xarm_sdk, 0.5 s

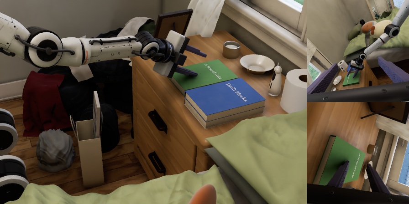R 779 -89 63, 80 26 -54, 51 17 84, 55. L 469 168 384, 30 -91 -28, -91 -19 -37, 128. Camera 198 -1081 717, 32 75 -58, 92 -39 1
right.set_servo_cartesian([778.9, -89.3, 63.2, 122.5, 0.0, 108.0])
right.set_gripper_position(366)
left.set_servo_cartesian([468.9, 167.6, 384.1, -127.1, -62.5, -127.9])
left.set_gripper_position(850)

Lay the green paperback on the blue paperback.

right.set_servo_cartesian([711.6, -90.0, 56.3, 123.2, -0.1, 108.0])
right.set_gripper_position(370)
left.set_servo_cartesian([469.2, 167.6, 383.8, -127.2, -62.5, -127.9])
